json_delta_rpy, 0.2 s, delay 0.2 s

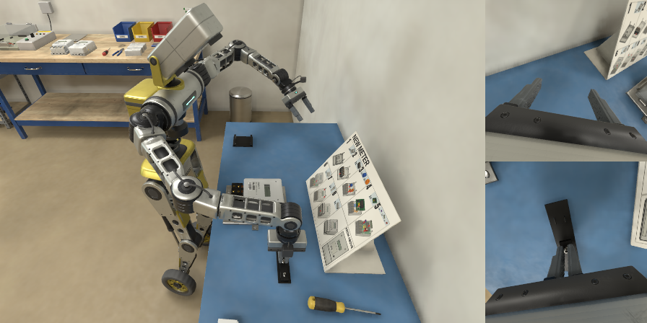R 564 -365 913, 0 0 -100, 96 26 0, 8. L 533 304 1062, 69 -32 -65, -42 -91 0, 90. Base. Camera 589 -891 1737, -22 74 -64, 96 29 0

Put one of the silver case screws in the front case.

{"right": {"position": {"x": -1.6, "y": 6.0, "z": 41.4}, "rotation": {"roll": 0.1, "pitch": 0.3, "yaw": 5.7}, "grip": 0.00}}
